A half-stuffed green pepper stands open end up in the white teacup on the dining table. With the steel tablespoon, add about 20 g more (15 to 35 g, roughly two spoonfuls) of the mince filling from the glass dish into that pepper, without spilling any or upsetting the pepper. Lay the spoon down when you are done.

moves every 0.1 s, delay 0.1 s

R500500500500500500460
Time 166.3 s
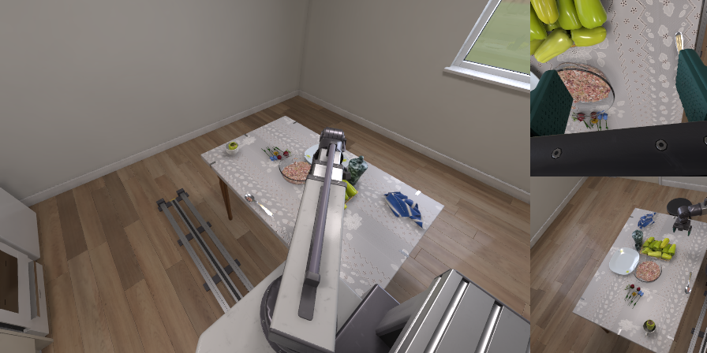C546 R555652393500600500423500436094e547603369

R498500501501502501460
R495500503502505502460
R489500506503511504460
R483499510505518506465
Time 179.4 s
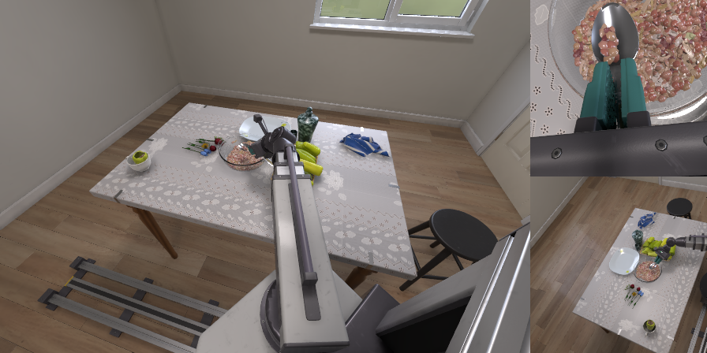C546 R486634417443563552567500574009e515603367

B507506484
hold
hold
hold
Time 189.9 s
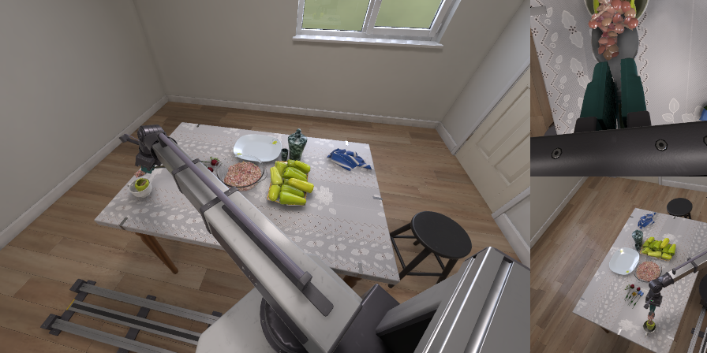C546 R381648401462592505512500599009e417603380

R491511502498500478500
R491508502498500479500
R491505501498500481500
R491503501498500482500
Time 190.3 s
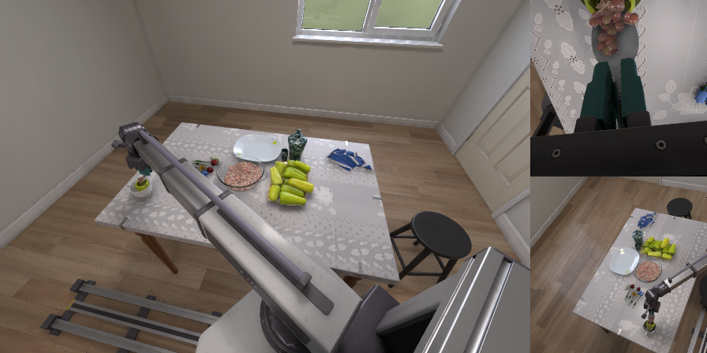C546 R378651401489599502512500599009e401603383

R490501501498500483500
R490500501498500484500
R491498501498500485500
R491497501498500485500
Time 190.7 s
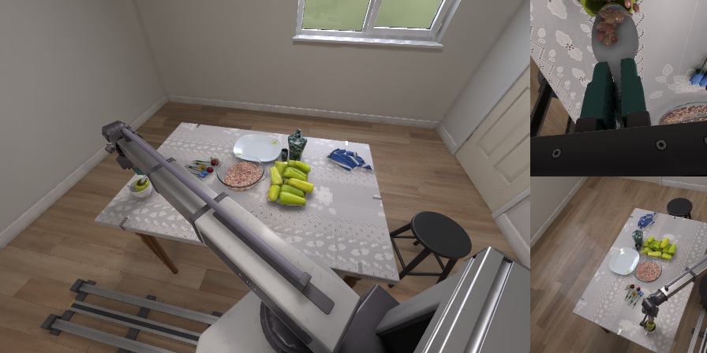C546 R374651402513599499512500599009e388603386

R492496501498500486500
R492495501498500487500
R493495501498500488500
R493495501499500490500
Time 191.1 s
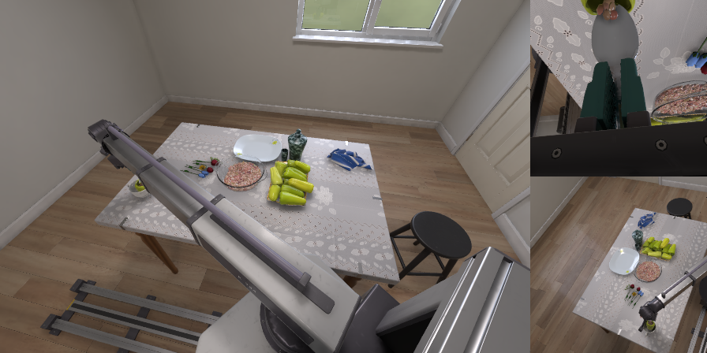C546 R371649402530595496512500599009e377603388

R495496501499500493500
R497497500499500495500
hold
R500500500500500499500
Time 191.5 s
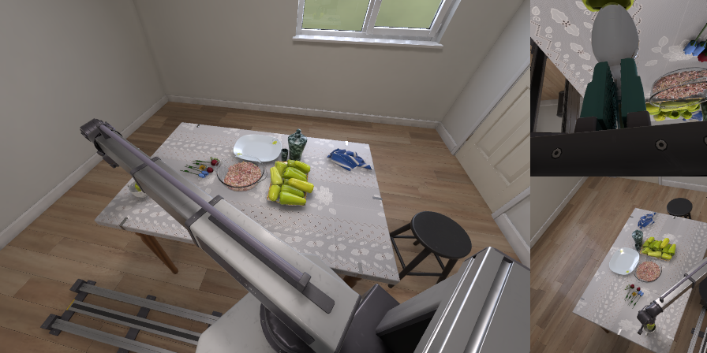C546 R370648402536593495512500599009e372603389

R501501500501500501500
R502502500501500503500
R505504499501500509500
R509507499501500515500
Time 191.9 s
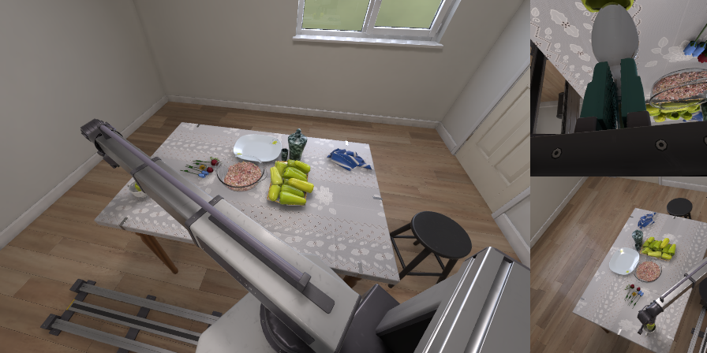C546 R370649402531595496512500599009e375603388

R512507498502500519500
R513506499503500520500
R512504498503500521500
R512502499503500521500
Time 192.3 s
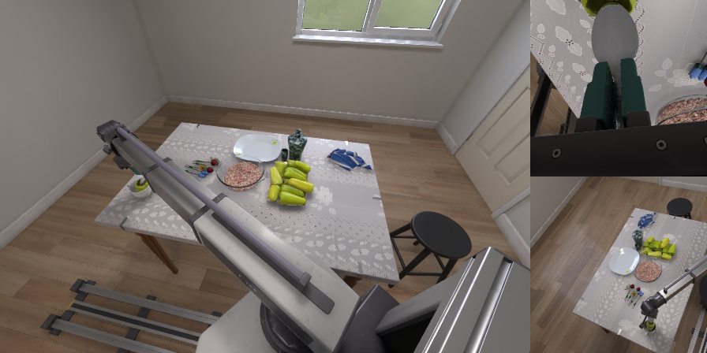C546 R376652401502600500512500599009e391603385

R512499499502500521500
R511496499502500521500
R510494499502500519500
R511493500502500516500
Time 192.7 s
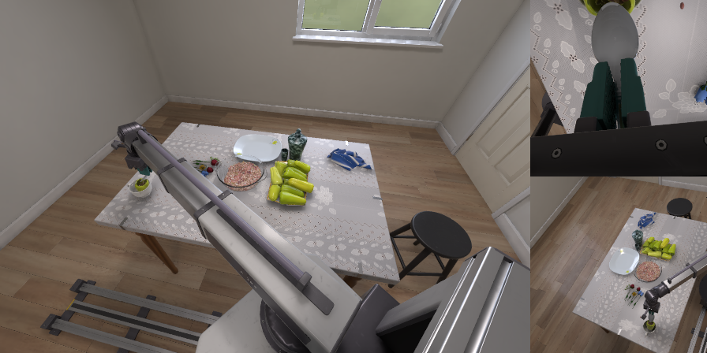C546 R380650401476597503512500599009e407603382

R517493503502499514500
R526493506502498513500
R536492509501497512500
R544492511501496512500
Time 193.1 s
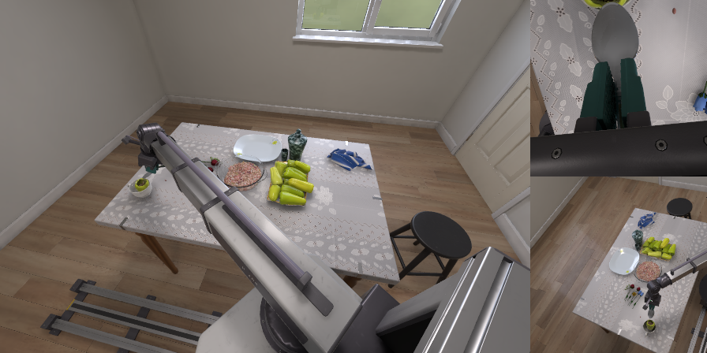C546 R390647403459591504509500600009e424603382

R550492514501496511500
R554492515501496511500
R555492516500495510500
R555492516500495509500
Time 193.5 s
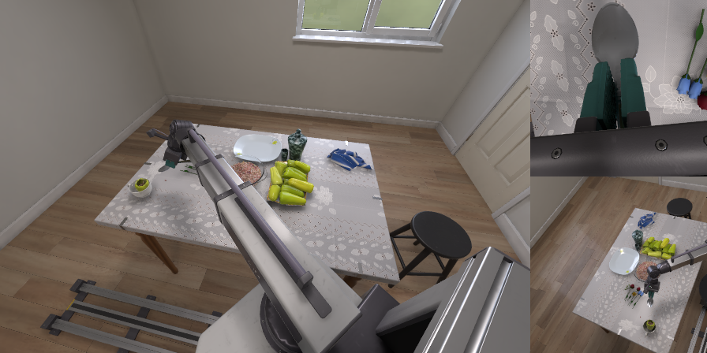C546 R412644409446584502503500600009e448603386

R555492517500495508500
R555492517500495507500
R555492517500495507500
R555493517500495507500
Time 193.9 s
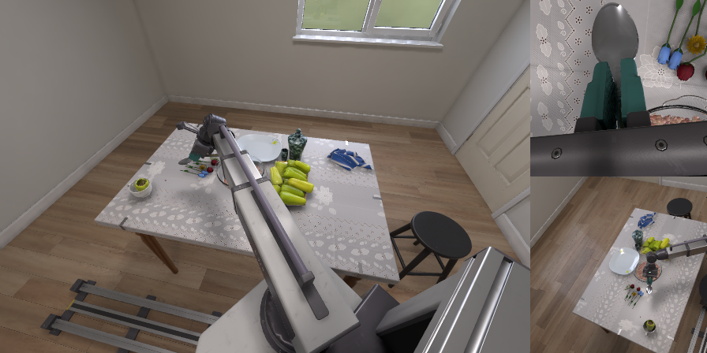C546 R433641416437578498496499600009e470603392

R556493517499495507500
R555493518499495506500
R555493518499495506500
R555493518499495505500
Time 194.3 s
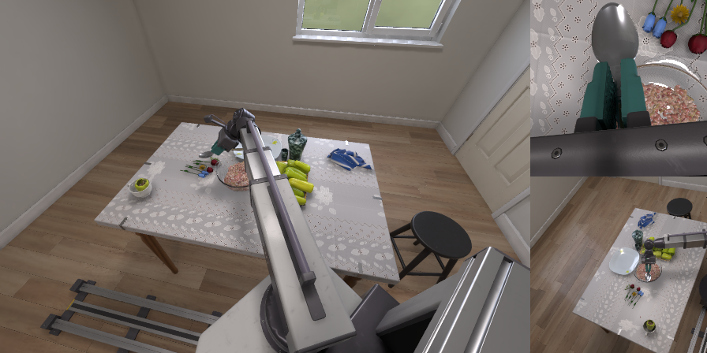C546 R453638422432573494490500600009e491603400

R555494518499495505500
R555493518499495505500
R554494517499495505500
R550495516499495505500
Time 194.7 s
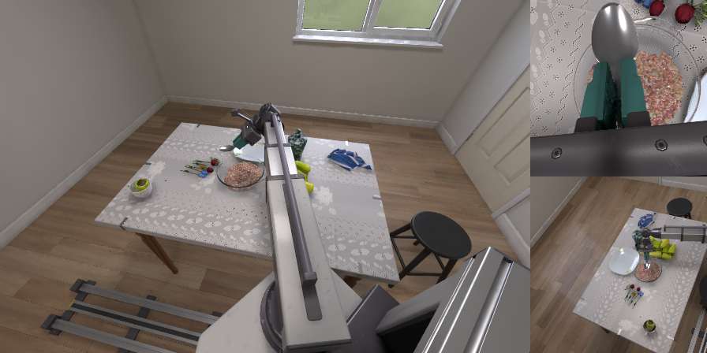C546 R474636428427567489484499599009e511603409

R543496514499495504500
R536496512499496503500
R525497509
R516498506499498501500
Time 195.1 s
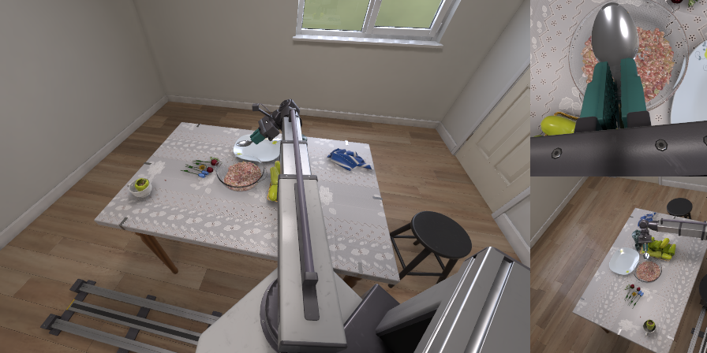C546 R489634433424564484479499598009e524603416

R508499503
hold
hold
hold
R500502500
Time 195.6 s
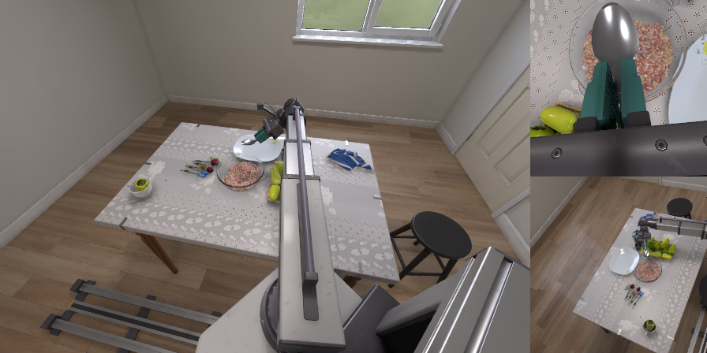C546 R491634434424563483478500597009e526603417

R500507500e499507500
R500515500e499515500
R500523500e499521500
R500529500e498524499
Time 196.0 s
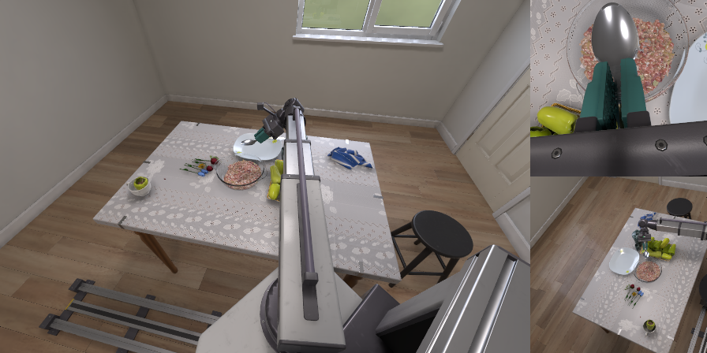C546 R491634434425563483478500597009e526602417

R500532500e497525499
R500531500e498525499
R500530500e499525500
R500528500e500525500
